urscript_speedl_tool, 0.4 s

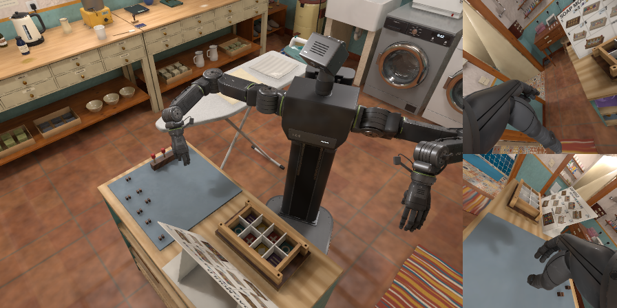R -221 960 961, 0 100 -2, 32 -2 -95, 31, tips 12 18 105, 20 61 106, 5 61 105, -8 33 56, -18 33 50. L 518 819 566, 0 100 0, 38 0 93, 81, tips 13 10 103, 18 -89 104, 3 -90 105, -11 -90 102, -24 -88 86. Base. Camera 1936, -1 70 72, 100 2 0

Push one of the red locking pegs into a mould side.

speedl(in_tool([-0.107, -0.199, 0.004, 0.00, 0.02, 0.13]), a=5) # right
rq_move(157) # right
set_thumb([0.000, 0.000, 0.000]) # right
set_index([0.000, 0.000, 0.000]) # right
set_middle([0.000, 0.000, 0.000]) # right
set_ring([0.000, 0.000, 0.000]) # right
set_little([0.000, 0.000, 0.000]) # right
speedl(in_tool([0.001, 0.000, 0.000, 0.00, 0.00, 0.00]), a=5) # left
rq_move(0) # left
set_thumb([0.000, 0.000, 0.000]) # left
set_index([0.000, 0.000, 0.000]) # left
set_middle([0.000, 0.000, 0.000]) # left
set_ring([0.000, 0.000, 0.000]) # left
set_little([0.000, 0.000, 0.000]) # left
set_base([0.000, 0.000, 0.000])
